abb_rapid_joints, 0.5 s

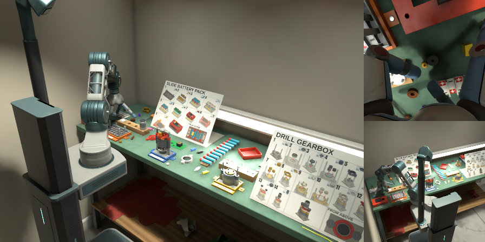R joints -50 12 30 99 0 52 11, 486 378 37, 0 -1 -100, 89 45 -1, 22, tips 0 -21 128, 124 0 138, 0 21 127, -124 0 138. Torso joints 577. Base. Camera -602 -1014 791, 72 56 -41, 62 -78 1
MoveAbsJ [-50.1,11.8,29.7,98.8,0.3,52.0,11.3], vmax, fine, tool0;
g_MoveTo 22.4;
Set_thumb [0.0,-20.9,127.8];
Set_index [124.4,0.0,137.8];
Set_middle [0.0,20.5,127.3];
Set_ring [-124.4,0.0,137.7];
Set_torso [576.7];
Set_base [0.0,0.0,0.0];

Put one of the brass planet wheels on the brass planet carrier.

MoveAbsJ [-49.9,11.5,34.7,99.8,0.2,45.9,11.4], vmax, fine, tool0;
g_MoveTo 22.3;
Set_thumb [0.0,-20.8,127.8];
Set_index [124.3,0.0,137.8];
Set_middle [0.0,20.4,127.4];
Set_ring [-124.8,0.0,138.3];
